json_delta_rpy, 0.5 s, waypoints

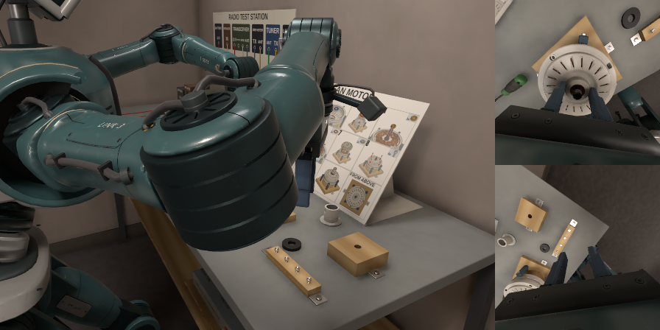R 360 -326 199, 0 -1 -100, -70 -71 0, 40. L 412 -15 126, 0 2 -100, -77 -63 -1, 43. Base. Camera 50 -731 436, 44 82 -36, 88 -47 0

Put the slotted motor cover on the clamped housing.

{"right": {"position": {"x": -0.1, "y": 0.0, "z": -0.1}}, "left": {"position": {"x": -0.8, "y": 0.4, "z": -3.4}, "rotation": {"roll": 0.4, "pitch": -0.1, "yaw": 0.6}, "grip": 0.31}, "base": {"forward": 0.0, "left": 0.3, "turn_left": 0.0}}
